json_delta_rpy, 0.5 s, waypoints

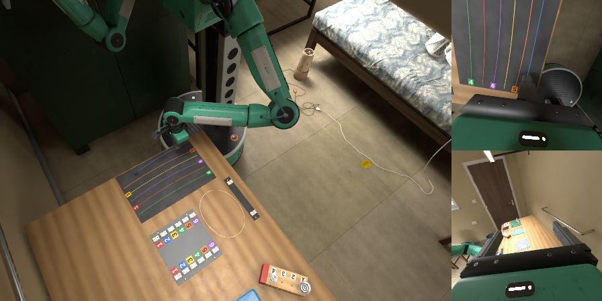R 566 21 1349, 32 95 -7, 95 -32 -3, 110. L 387 323 813, 8 2 -100, -9 -100 -3, 0. Camera 686 876 1832, -37 -35 -86, -75 66 6

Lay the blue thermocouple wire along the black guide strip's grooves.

{"right": {"position": {"x": 0.1, "y": 0.0, "z": -0.2}}, "left": {"position": {"x": -1.3, "y": 0.6, "z": 33.8}, "rotation": {"roll": 2.3, "pitch": -9.7, "yaw": -0.2}}}
